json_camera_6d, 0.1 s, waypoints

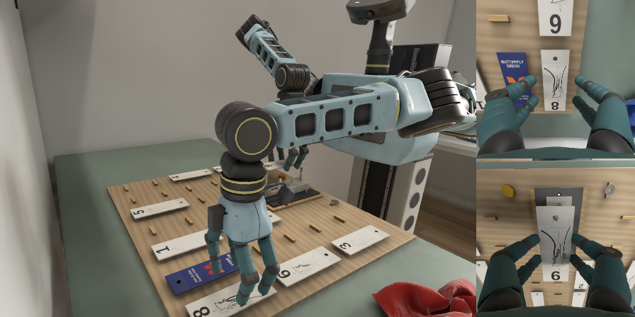R 126 8 782, -4 95 31, 54 28 -79, 44, tips 19 -30 131, 19 30 131, -19 30 131, -19 -30 131. L 1 174 429, -3 95 31, 54 28 -80, 55, tips 19 36 131, 19 -36 131, -19 -35 131, -19 36 131. Base. Camera 357, 3 -95 -31
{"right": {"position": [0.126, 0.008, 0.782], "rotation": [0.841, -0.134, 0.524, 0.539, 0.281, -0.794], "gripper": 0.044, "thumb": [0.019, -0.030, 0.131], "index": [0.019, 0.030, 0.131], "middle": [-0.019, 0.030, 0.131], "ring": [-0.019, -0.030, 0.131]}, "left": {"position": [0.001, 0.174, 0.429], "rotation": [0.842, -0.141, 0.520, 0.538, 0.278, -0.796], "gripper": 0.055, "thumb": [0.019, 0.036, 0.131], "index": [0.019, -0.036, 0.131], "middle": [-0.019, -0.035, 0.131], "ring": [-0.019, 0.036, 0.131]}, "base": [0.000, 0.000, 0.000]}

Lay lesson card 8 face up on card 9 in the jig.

{"right": {"position": [0.142, 0.010, 0.785], "rotation": [0.842, -0.144, 0.520, 0.539, 0.275, -0.796], "gripper": 0.029, "thumb": [0.019, -0.026, 0.130], "index": [0.019, 0.022, 0.130], "middle": [-0.019, 0.022, 0.129], "ring": [-0.019, -0.023, 0.130]}, "left": {"position": [0.001, 0.174, 0.429], "rotation": [0.844, -0.138, 0.519, 0.536, 0.275, -0.798], "gripper": 0.055, "thumb": [0.019, 0.036, 0.131], "index": [0.019, -0.036, 0.131], "middle": [-0.019, -0.036, 0.131], "ring": [-0.019, 0.036, 0.131]}, "base": [0.000, 0.001, 0.000]}
